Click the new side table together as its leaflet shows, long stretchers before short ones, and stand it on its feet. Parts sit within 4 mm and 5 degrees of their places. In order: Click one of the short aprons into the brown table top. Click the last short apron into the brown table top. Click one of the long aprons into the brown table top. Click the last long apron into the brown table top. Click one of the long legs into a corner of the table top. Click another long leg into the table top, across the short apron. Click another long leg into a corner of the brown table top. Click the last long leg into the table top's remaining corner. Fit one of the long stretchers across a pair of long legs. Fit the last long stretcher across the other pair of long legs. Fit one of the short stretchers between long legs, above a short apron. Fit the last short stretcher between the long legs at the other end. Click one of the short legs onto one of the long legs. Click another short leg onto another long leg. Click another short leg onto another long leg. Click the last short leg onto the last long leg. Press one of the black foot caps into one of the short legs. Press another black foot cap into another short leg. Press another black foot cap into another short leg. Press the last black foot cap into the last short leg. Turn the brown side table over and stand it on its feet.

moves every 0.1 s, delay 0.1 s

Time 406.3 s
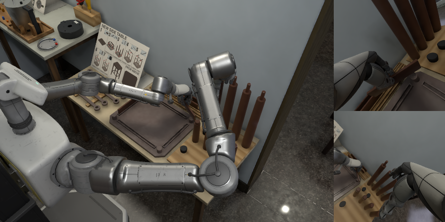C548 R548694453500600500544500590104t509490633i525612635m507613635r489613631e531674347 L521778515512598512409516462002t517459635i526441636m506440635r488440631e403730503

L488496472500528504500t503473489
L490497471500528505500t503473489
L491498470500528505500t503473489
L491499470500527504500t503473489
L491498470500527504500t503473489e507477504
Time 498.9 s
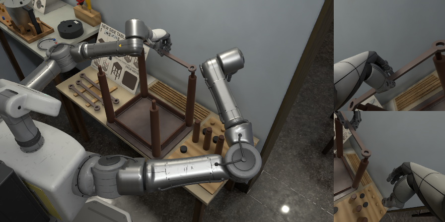C548 R553702470500600500524500597052t513516634i525585635m507585635r489585632e550682362 L494703527515598516432522430012t516466634i526438635m506438635r488438631e384688497

L499499502497497501500t501474491
L498503501t501474491
L498505500t501474491i499516494
L498504500t501474490
L499502500t501474491
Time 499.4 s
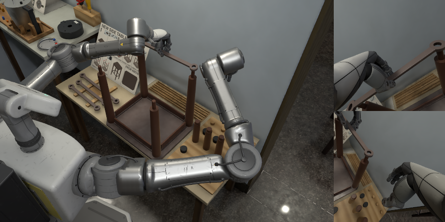C548 R553702470500600500524500597052t513516634i525585635m507585635r489585632e550682362 L494704528513598513434518427012t516466634i524437636m506438635r488439631e386688497

L500501501t501474490
L501500501t501474490
L501499501t501474490
L500499501499500502500t501474490
L500500501495500505500t501474490i497515494
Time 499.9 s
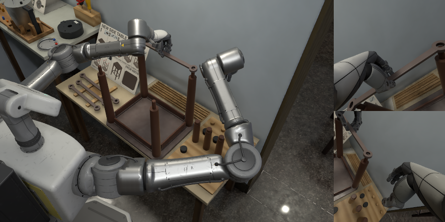C548 R553702470500600500524500597052t513516634i525585635m507585635r489585632e550682362 L495705529513598513434518427012t516467634i525438636m506438635r488438631e387689496

L501502502492500507500t500474490
L501504503490500509500t500474490
L500508502491500507500t500474490
L499514500495500504500t500474491m500506498
L498517500t500474491
